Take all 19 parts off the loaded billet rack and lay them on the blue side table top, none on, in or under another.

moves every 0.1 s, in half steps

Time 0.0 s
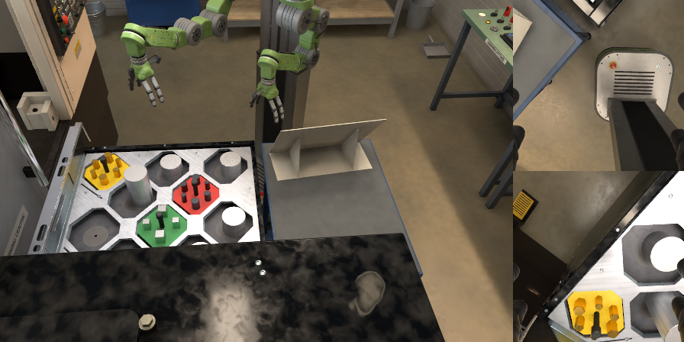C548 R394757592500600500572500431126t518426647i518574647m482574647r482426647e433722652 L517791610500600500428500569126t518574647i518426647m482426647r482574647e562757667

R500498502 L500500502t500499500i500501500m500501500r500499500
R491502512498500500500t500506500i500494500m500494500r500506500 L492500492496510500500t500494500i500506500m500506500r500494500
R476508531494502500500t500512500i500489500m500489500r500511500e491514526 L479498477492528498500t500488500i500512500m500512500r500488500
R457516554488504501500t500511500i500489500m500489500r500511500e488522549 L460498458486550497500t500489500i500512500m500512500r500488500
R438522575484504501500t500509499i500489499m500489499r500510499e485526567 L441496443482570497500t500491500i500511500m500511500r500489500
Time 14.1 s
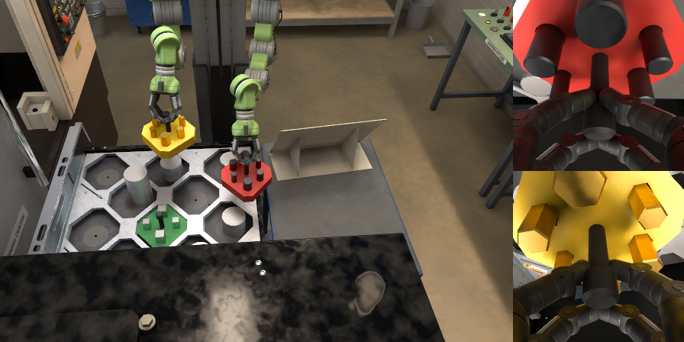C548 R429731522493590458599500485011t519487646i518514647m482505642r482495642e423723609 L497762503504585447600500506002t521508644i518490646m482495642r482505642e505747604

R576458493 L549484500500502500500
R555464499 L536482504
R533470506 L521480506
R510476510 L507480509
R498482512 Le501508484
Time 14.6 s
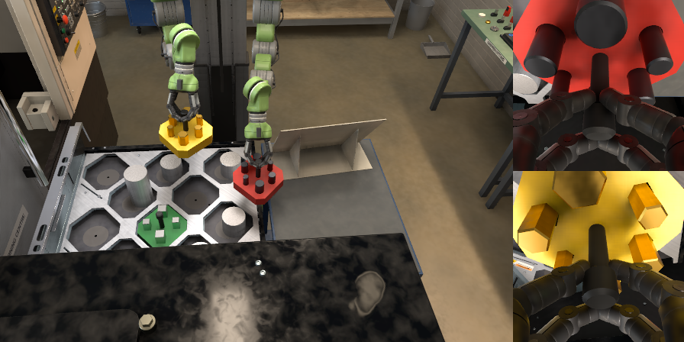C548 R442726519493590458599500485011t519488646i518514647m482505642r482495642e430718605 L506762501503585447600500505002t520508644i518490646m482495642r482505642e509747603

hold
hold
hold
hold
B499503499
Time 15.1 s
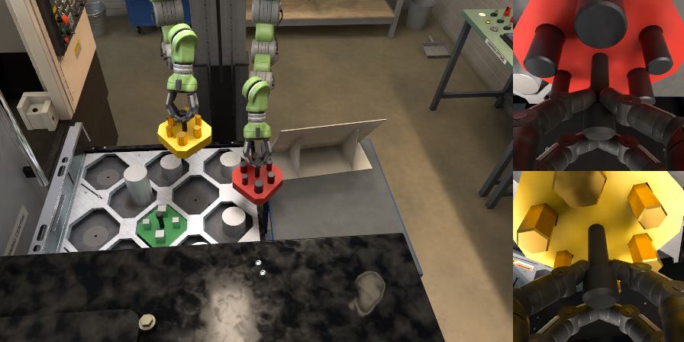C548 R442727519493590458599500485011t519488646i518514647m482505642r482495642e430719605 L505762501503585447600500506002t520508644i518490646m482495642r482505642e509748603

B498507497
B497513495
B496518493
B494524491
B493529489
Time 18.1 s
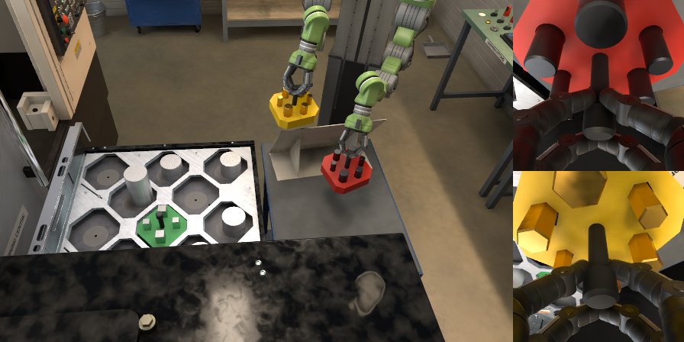C548 R539726557475590465583500444011t519488646i518514647m482505642r482495642e565719640 L589762514480585451592500462002t520508644i518490646m482495642r482505642e635748604

B490542484
B491537486
B492532487
B494527489
B495521491
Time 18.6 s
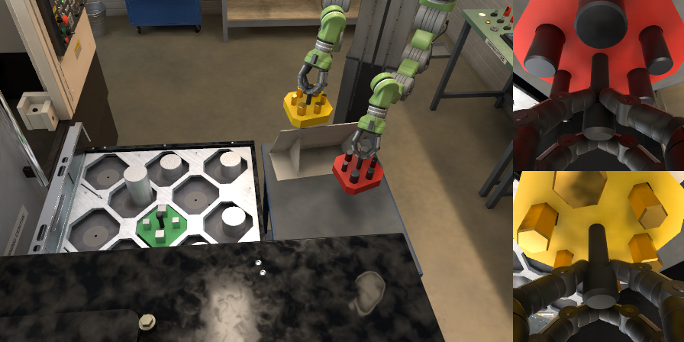C548 R552726559474590466580500439011t519488646i518514647m482505642r482495642e581719640 L599762513477585452590500457002t520508644i518490646m482495642r482505642e650748601

B496516494
B497511496
hold
B500503498
B501505496
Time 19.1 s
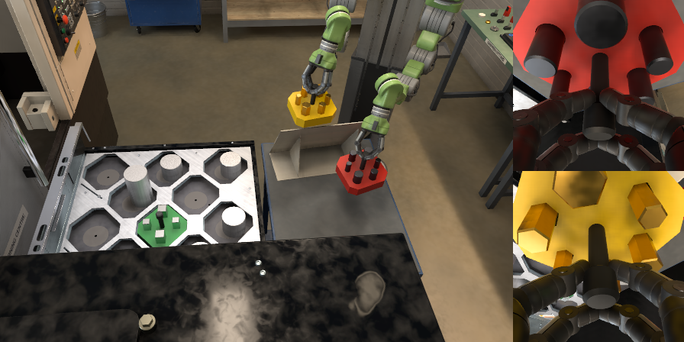C548 R554726559473590466579500438011t519488646i518514647m482505642r482495642e586719640 L602763512477585452590500456002t520508644i518490646m482495642r482505642e654748599

B501510493
B501514489
B501519486
B502524482
B503529479
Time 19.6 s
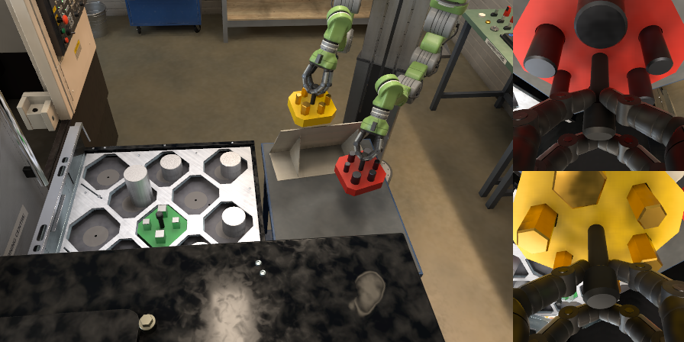C548 R555727559472590467576500435011t519488646i518514647m482505642r482495642e591719638 L600762511475585453588499452002t520508644i518490646m482495642r482505642e657748595

B503534475
B504537472
B504541469
B505545467
B505548464
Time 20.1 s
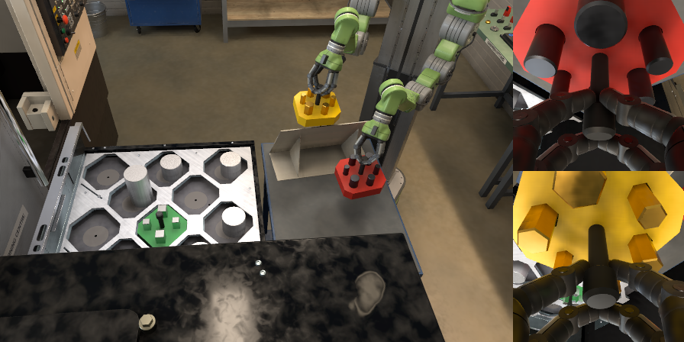C548 R559727559469590471568500427011t519488646i518514647m482505642r482495642e603719634 L599762506470585456582499443002t520508644i518490646m482495642r482505642e664748584

B506552461
B506555459
B506558457
B507560456
B507563453
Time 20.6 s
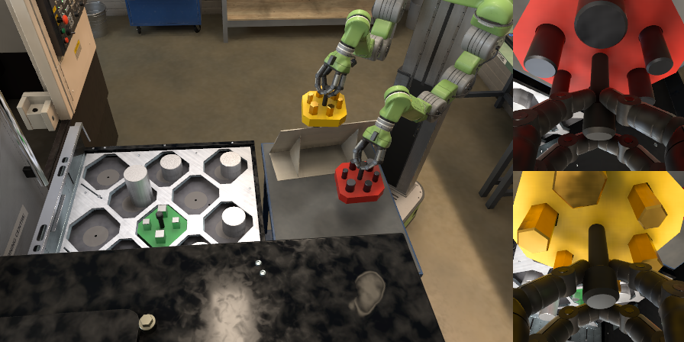C548 R566726558464590476556500417011t519488646i518514647m482505642r482495642e620719625 L597762499464585461572499431002t520508644i518490646m482495642r482505642e673748566

B508565451
B508565451
B508566451
B508567450
B508569448
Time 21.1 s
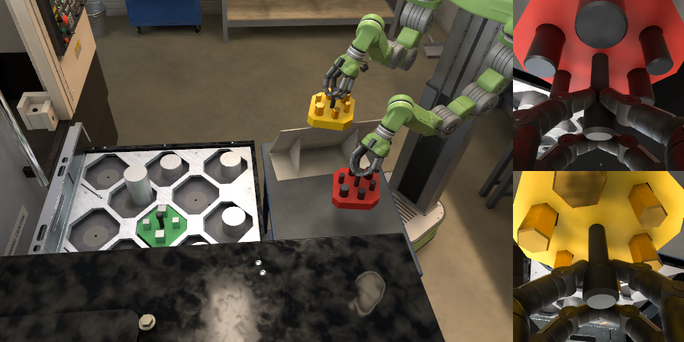C548 R572727555461590483540500408011t519488646i518514647m482505642r482495642e638719611 L592762492457585469558499419002t520508644i518490646m482495642r482505642e679748544

B508568449
B508568449
B508567450
B508567450
B508565451
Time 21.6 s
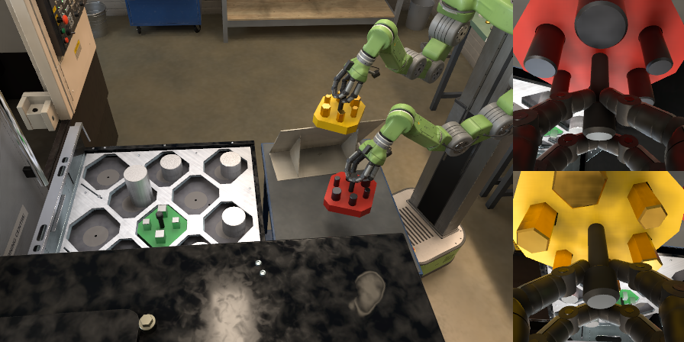C548 R578726551458590490522500403011t519488646i518514647m482505642r482495642e653719594 L586762485452585477542500409002t520508644i518490646m482495642r482505642e681748520

B508564452
B507562454
B507560456
R513482506 B506557457
B506554459
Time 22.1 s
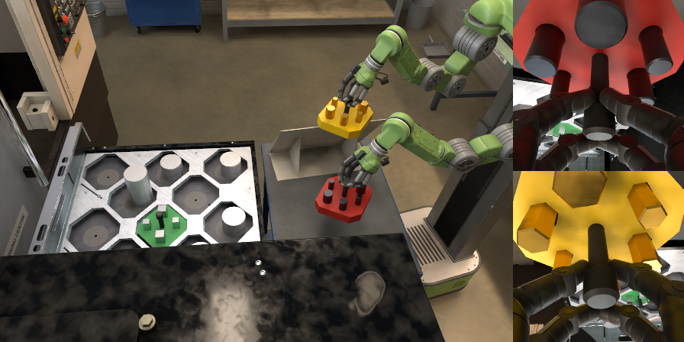C548 R583726547457590498505500400011t519488646i518514647m482505642r482495642e664719576 L579762481449585486526500403002t520508644i518490646m482495642r482505642e679748499

B506551462
B505547465
B504544467
B504540469
B504536473
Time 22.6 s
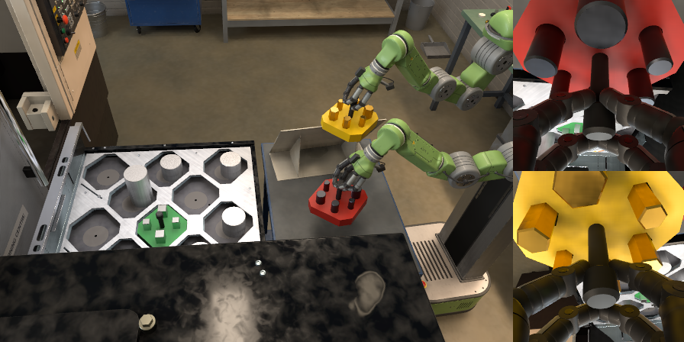C548 R586726543457590503492500400011t519488646i518514647m482505642r482495642e671719562 L573763478448585493513500401002t520508644i518490646m482495642r482505642e675748483

B503532476
B502528480
B502523483
B502518486
B501513490
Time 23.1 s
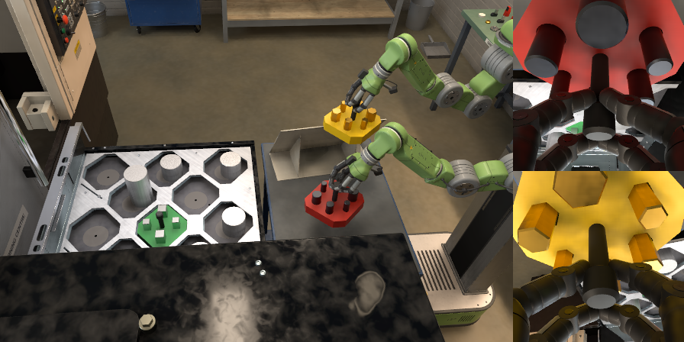C548 R587726540457590507485500401011t519488646i518514647m482505642r482495642e673719553 L570762477447585497506500400001t521508644i518490646m482495642r482505642e672748474

B501508494
B500504497
B500509499
B500521500
B500535500
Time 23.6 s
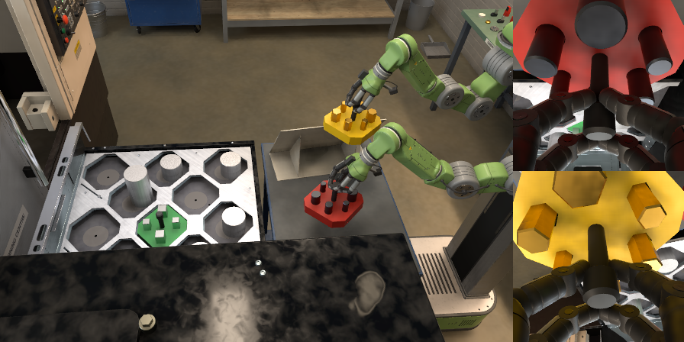C548 R588727540457590506484499401011t519488646i518514647m482505642r482495642e674719548 L570762476447585497505499400001t521508644i518490646m482495642r482505642e671748469

B500543500
B500544501
Ri500455467 B500537501
B500524500
hold
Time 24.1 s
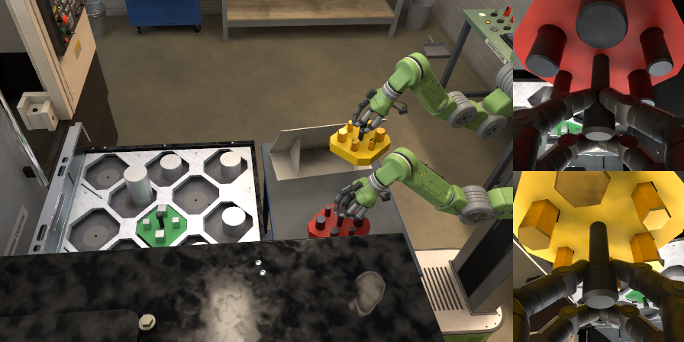C548 R589726512457590508484501401011t519488646i518515647m482505642r482495642e675719528 L571763449447585498505501400001t521508644i518490646m482495642r482505642e672748449

hold
hold
hold
R514482486500500498500
hold
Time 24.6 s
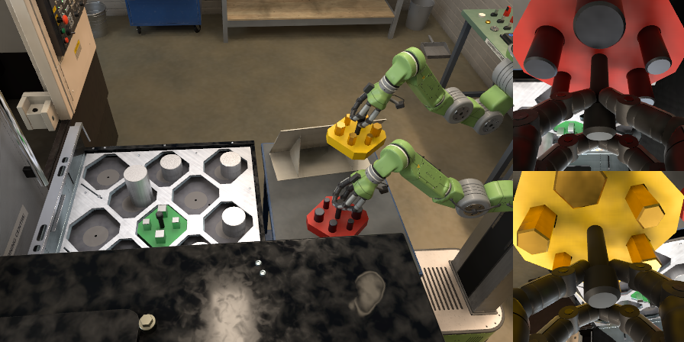C548 R589727521458590506484499401011t519488646i518514647m482505642r482495642e675719529 L571762457447585497505499400001t521507644i518490646m482496642r482505642e672748450

hold
hold
hold
hold
R518492513498500502500 L520482512 B500500500
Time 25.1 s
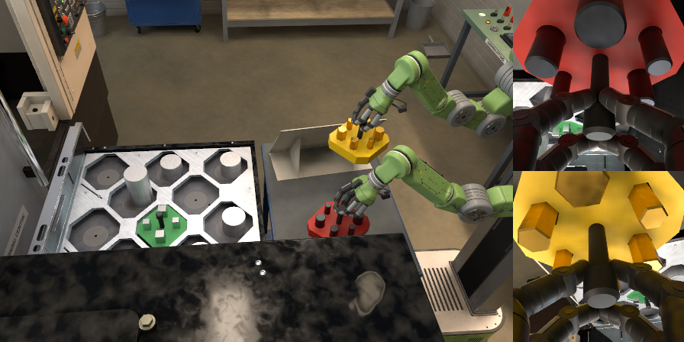C548 R589726517458590507484500401011t519488646i518515647m482505642r482495642e675719529 L571762453447585497505500400001t521507644i518490646m482495642r482505642e672748450

R524504504500498500500 L532488503
R535528496500496498500 L549496498
R542546493500496500500 L565500497
R547562498500496498500 L579504501
R550566502500494498500 L586506506
